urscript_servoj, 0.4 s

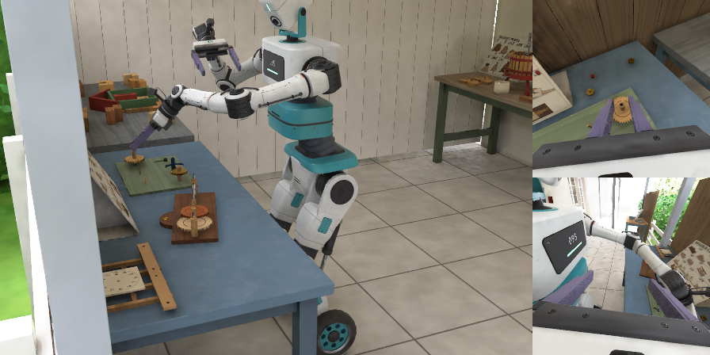R joints 33 53 4 129 -54 83 -22, 305 -124 335, -1 91 -41, 100 -1 -5, 128. L joints 78 2 -88 71 -140 61 61, 650 -102 89, 67 -23 -71, -33 -94 0, 34. Torso joints 349. Base. Camera 962 2072 784, -33 -87 -36, -93 36 -1
servoj([0.5774, 0.9292, 0.0661, 2.2599, -0.9378, 1.4535, -0.3823]) # right
rq_move(0) # right
servoj([1.3625, 0.0318, -1.5388, 1.2397, -2.4432, 1.0680, 1.0667]) # left
rq_move(188) # left
set_torso([0.349])
set_base([0.000, 0.000, 0.0000])

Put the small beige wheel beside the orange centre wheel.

servoj([1.3217, 0.0079, -1.5577, 1.1723, -2.4739, 1.0126, 1.0645]) # left
